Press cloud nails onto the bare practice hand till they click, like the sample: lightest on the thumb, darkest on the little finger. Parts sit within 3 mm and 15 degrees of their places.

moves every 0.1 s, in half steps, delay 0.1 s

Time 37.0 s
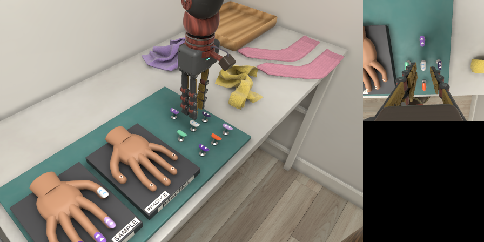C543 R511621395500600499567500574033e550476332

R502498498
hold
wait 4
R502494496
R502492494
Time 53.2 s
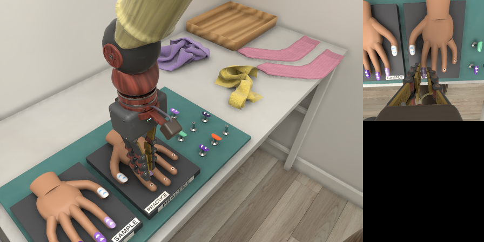C543 R483619344500600500567500574013e537468305

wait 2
R506508496
R510518494
R512526492
R510526492
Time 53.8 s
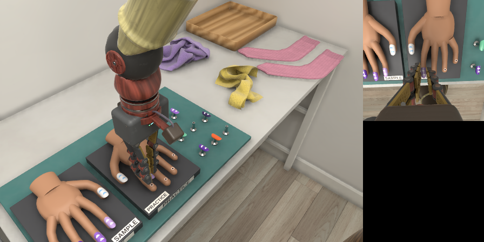C543 R484622344500600500567500574013e536469306

R510526492
R508520494
R504514496
R502508498
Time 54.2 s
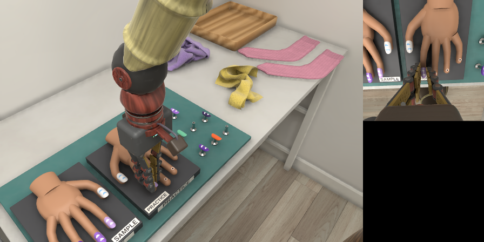C543 R485627343500600500567500574013e534472307

R502510500
R500518500
R500524500
R500532500
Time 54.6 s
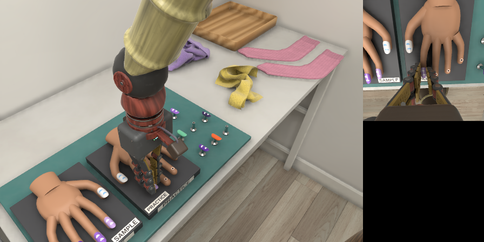C543 R486629342500600500567500574013e533473308

R500532500
R502528500
hold
R502526500
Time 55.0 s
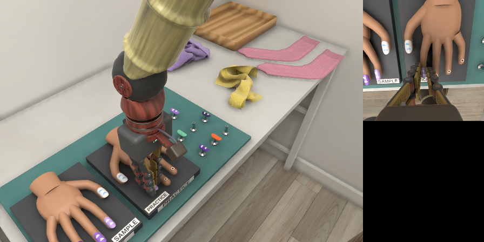C543 R485630342501600501567499574013e532474308

R502516500
R502508500
R502500500
R502494500
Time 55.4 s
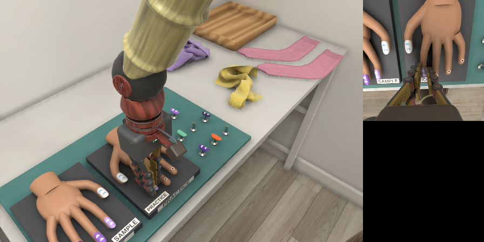C543 R485630342501600500567499574013e532474308

hold
hold
R500494500500500502510
R500494500500500502506
hold
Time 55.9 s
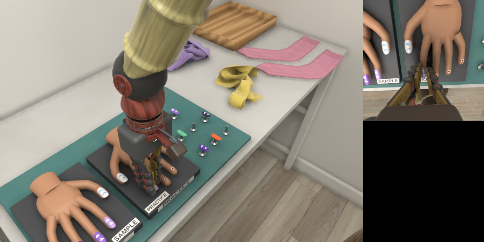C543 R485630342501600500567500574013e533473308

hold
hold
hold
R504490498
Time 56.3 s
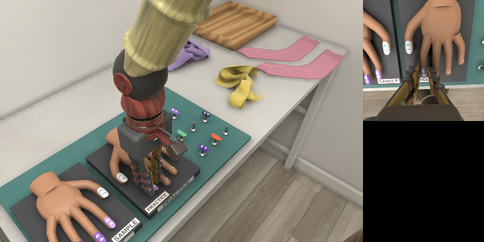C543 R485629343500600500567500574019e533473308

R504478498
R504462510500500500506
R505452528
R510456556
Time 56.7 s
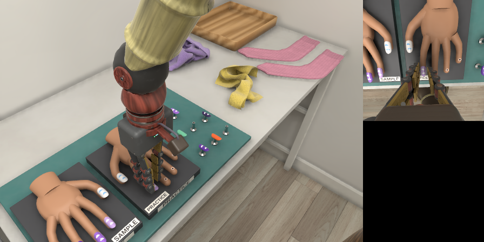C543 R486626343500600500567500574019e535471307

R518474583
R519488601
R519496609
R519496609
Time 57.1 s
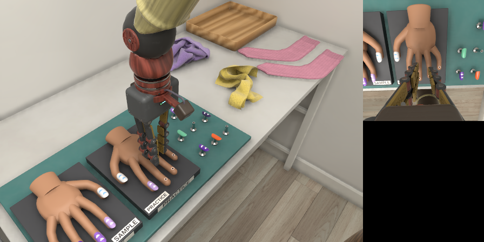C543 R488620359500600500567500574025e539470313

R521496607
R521496605
R521496605
R519498601
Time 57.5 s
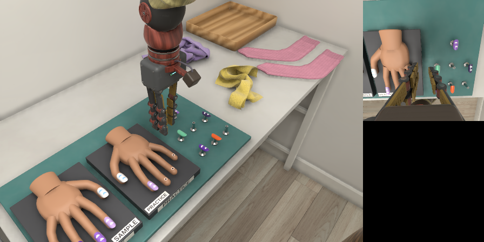C543 R492620382500600499567501574025e541476325

R518504593
R514512576
R512518558
R509520538
